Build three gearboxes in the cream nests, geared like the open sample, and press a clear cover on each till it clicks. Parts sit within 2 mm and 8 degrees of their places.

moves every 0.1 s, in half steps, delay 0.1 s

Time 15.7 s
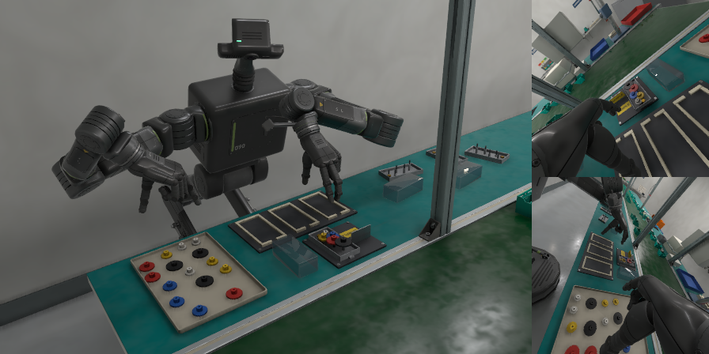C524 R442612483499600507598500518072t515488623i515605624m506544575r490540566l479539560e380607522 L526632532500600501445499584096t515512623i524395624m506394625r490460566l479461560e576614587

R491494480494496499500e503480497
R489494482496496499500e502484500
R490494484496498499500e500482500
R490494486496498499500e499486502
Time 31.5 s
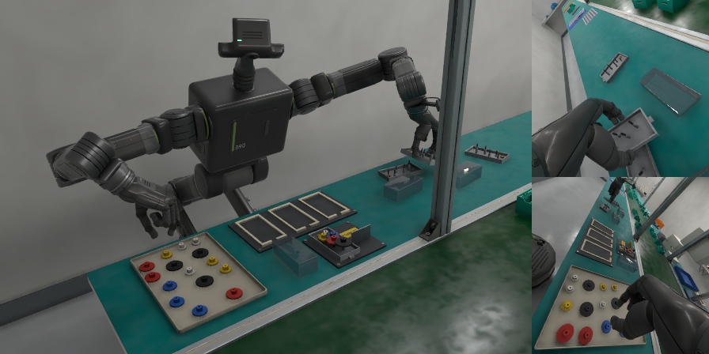C524 R438623475500600499598500520009t515530624i515564626m506544574r490540566l478539559e375603526 L609638596482598492416481449047t515485624i524423625m506423625r490460559l479460554e600587666

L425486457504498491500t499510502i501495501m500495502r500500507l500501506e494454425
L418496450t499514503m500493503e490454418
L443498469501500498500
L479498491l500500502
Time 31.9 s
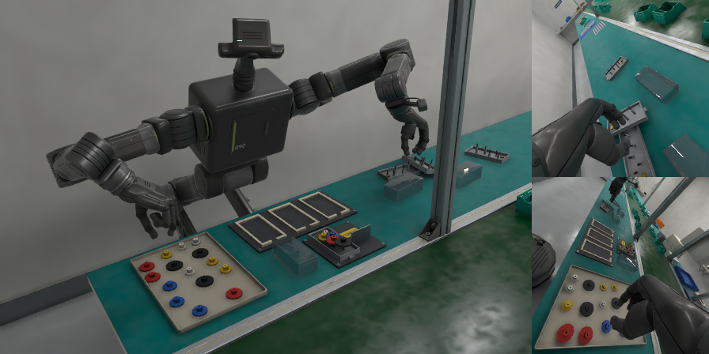C524 R438623475500600499598500520009t515530624i515564626m506544574r490540566l478539559e375603526 L596634588490599496415489448032t515475623i524428625m506428624r490460563l479461557e599578652

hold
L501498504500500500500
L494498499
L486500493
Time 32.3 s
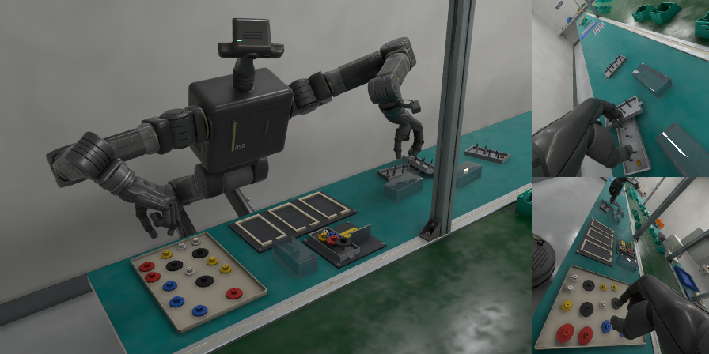C524 R438623475500600499598500520009t515530624i515564626m506544574r490540566l478539559e375603526 L593634586490599496415490448040t515480624i524425625m506426625r490459566l479461559e599577649

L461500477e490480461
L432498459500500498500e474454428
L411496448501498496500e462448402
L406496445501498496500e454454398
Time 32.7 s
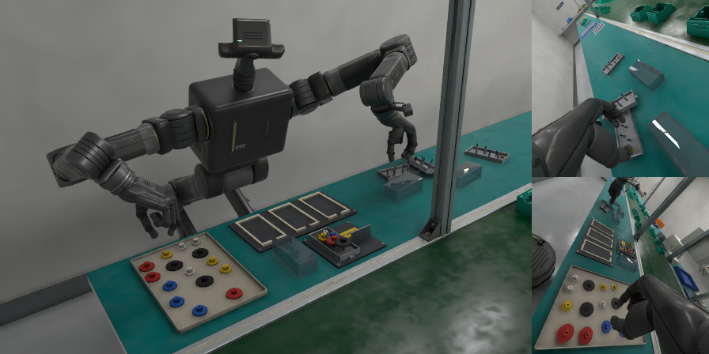C524 R438623475500600499598500520009t515530624i515564626m506544574r490540566l478539559e375603526 L585635581491600496415490448040t515481624i524425625m506426625r490459566l479461559e596572641

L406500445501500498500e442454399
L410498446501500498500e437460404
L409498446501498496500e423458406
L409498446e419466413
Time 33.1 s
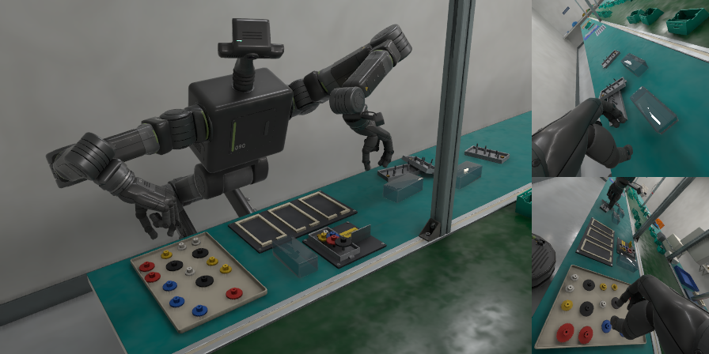C524 R438623475500600499598500520009t515530624i515564626m506544574r490540566l478539559e375603526 L566634568495600498415494447040t515481624i524425625m506426625r490459566l479461559e585562620

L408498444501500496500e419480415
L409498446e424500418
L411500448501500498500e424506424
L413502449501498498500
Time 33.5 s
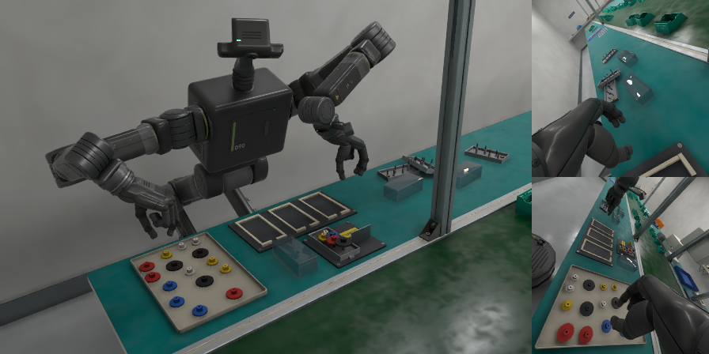C524 R438623475500600499598500520009t515530624i515564626m506544574r490540566l478539559e375603526 L547634556498600499416498446040t515481624i524425625m506426625r490459566l479461559e569558601

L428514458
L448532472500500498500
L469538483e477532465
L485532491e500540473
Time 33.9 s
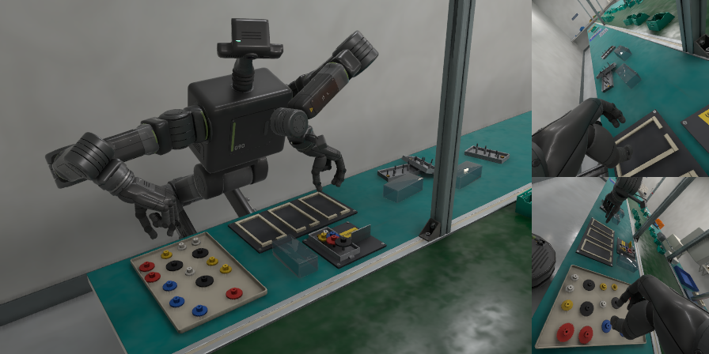C524 R438623475500600499598500520009t515530624i515564626m506544574r490540566l478539559e375603526 L531638547500600501416500445040t515481624i524425625m506426625r490459566l479461559e555561588

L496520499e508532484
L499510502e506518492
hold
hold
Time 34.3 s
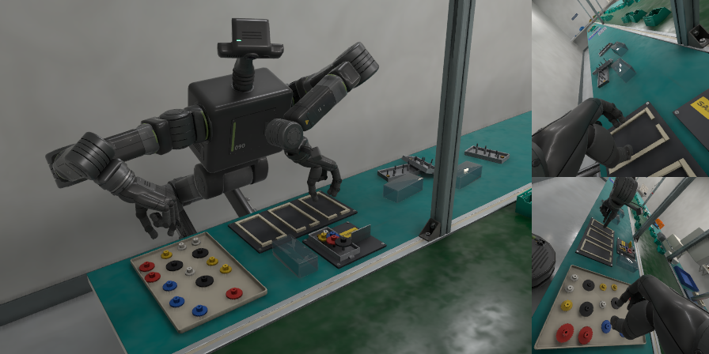C524 R438623475500600499598500520009t515530624i515564626m506544574r490540566l478539559e375603526 L529643545500600500416500445040t515481624i524425625m506426625r490459566l479461559e556567585

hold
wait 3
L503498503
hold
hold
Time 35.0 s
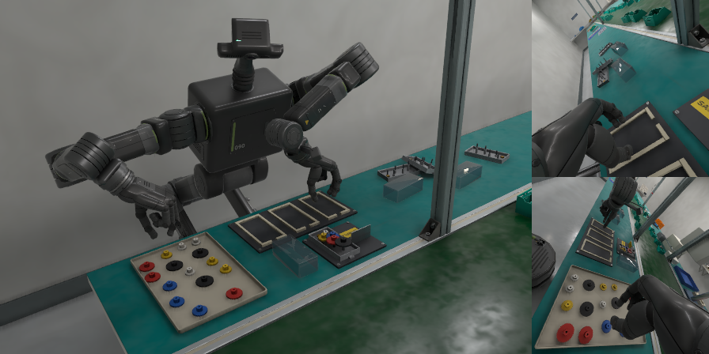C524 R438623475500600499598500520009t515530624i515564626m506544574r490540566l478539559e375603526 L529643545500600500416500445040t515481624i524425625m506426625r490459566l479461559e556567585

hold
L513480509t500502500i500499500m500498500e499480513
L527462518t500503500i500498500m500497500e506456532
L549448531499502502500t500505500i500496500m500495500e527450551
L566448543497502503500t500502500i500498500m500498500
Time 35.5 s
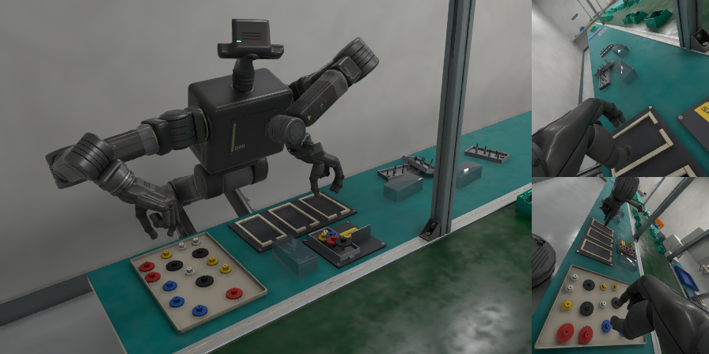C524 R438623475500600500598500520009t515530624i515564626m506544574r490540566l478539559e375603526 L532640547500600500416500446042t515482624i524425625m506424625r490459566l479461559e557563588

L583468554497504505500t500504500i500496500m500496500
L592484558498508507500t500502500m500498500
L595494559496508507500t500505500i500495500m500496500
L595496561496508507500t500502500i500498500m500498500
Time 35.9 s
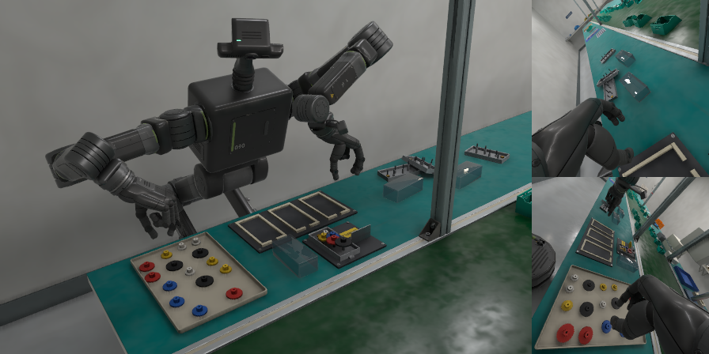C524 R438623475500600499598500520009t515530624i515564626m506544574r490540566l478539559e375603526 L548633557496600498414496449050t515486624i524421625m506420625r490459566l479461559e571557604

L593496561498508507500t500505500i500496500m500496500e569512598
L593496561498508507500t500502500i500498500m500498500e563516604
L595496559496508507500t500505500i500495500m500495500e557526605
L597496561496508507500t500502500i500498500m500498500e552536609
